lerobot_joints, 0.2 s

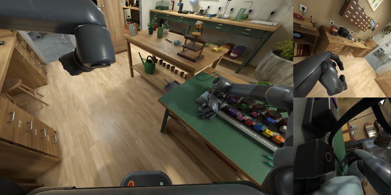R joints 72 71 -113 60 -31 104 -16, 453 -345 4, -7 57 -82, -98 12 17, 0, tips 17 34 106, 25 57 108, 6 44 68, -13 40 60. L joints 138 75 -112 123 -107 104 21, 508 241 344, 90 19 -40, 31 -91 27, 5, tips 17 -31 108, 25 -61 109, 6 -44 75, -13 -40 66. Torso joints 511. Base. Head -1 47. Camera 129 -2 525, 68 -2 -74, -3 -100 0
{"right_j1.pos": 72.1, "right_j2.pos": 70.5, "right_j3.pos": -112.5, "right_j4.pos": 60.0, "right_j5.pos": -31.3, "right_j6.pos": 103.7, "right_j7.pos": -15.5, "right_grip.pos": 0, "right_thumb_x.pos": 16.8, "right_thumb_y.pos": 33.9, "right_thumb_z.pos": 106.1, "right_index_x.pos": 24.8, "right_index_y.pos": 56.6, "right_index_z.pos": 107.8, "right_middle_x.pos": 5.6, "right_middle_y.pos": 44.3, "right_middle_z.pos": 68.0, "right_ring_x.pos": -13.3, "right_ring_y.pos": 40.5, "right_ring_z.pos": 59.9, "left_j1.pos": 138.1, "left_j2.pos": 74.8, "left_j3.pos": -112.2, "left_j4.pos": 123.1, "left_j5.pos": -106.8, "left_j6.pos": 104.2, "left_j7.pos": 20.6, "left_grip.pos": 5, "left_thumb_x.pos": 17.0, "left_thumb_y.pos": -31.3, "left_thumb_z.pos": 107.6, "left_index_x.pos": 25.3, "left_index_y.pos": -61.3, "left_index_z.pos": 108.6, "left_middle_x.pos": 5.6, "left_middle_y.pos": -43.7, "left_middle_z.pos": 74.6, "left_ring_x.pos": -13.1, "left_ring_y.pos": -40.0, "left_ring_z.pos": 66.5, "t1.pos": 511.0, "forward.pos": 0.0, "left.pos": 0.0, "turn_left.pos": 0.0, "pan.pos": -1.5, "tilt.pos": 47.4}

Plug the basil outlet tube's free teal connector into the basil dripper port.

{"right_j1.pos": 72.2, "right_j2.pos": 70.6, "right_j3.pos": -112.5, "right_j4.pos": 60.0, "right_j5.pos": -31.3, "right_j6.pos": 103.9, "right_j7.pos": -15.5, "right_grip.pos": 0, "right_thumb_x.pos": 18.6, "right_thumb_y.pos": 40.0, "right_thumb_z.pos": 104.1, "right_index_x.pos": 24.8, "right_index_y.pos": 49.6, "right_index_z.pos": 104.8, "right_middle_x.pos": 5.6, "right_middle_y.pos": 44.3, "right_middle_z.pos": 65.4, "right_ring_x.pos": -13.3, "right_ring_y.pos": 41.0, "right_ring_z.pos": 57.8, "left_j1.pos": 138.1, "left_j2.pos": 74.8, "left_j3.pos": -112.2, "left_j4.pos": 123.0, "left_j5.pos": -106.8, "left_j6.pos": 104.2, "left_j7.pos": 20.7, "left_grip.pos": 5, "left_thumb_x.pos": 17.3, "left_thumb_y.pos": -31.6, "left_thumb_z.pos": 107.3, "left_index_x.pos": 25.9, "left_index_y.pos": -61.3, "left_index_z.pos": 108.6, "left_middle_x.pos": 5.6, "left_middle_y.pos": -43.5, "left_middle_z.pos": 74.7, "left_ring_x.pos": -13.2, "left_ring_y.pos": -40.1, "left_ring_z.pos": 66.3, "t1.pos": 511.0, "forward.pos": 0.0, "left.pos": 0.0, "turn_left.pos": 0.0, "pan.pos": -1.5, "tilt.pos": 47.4}
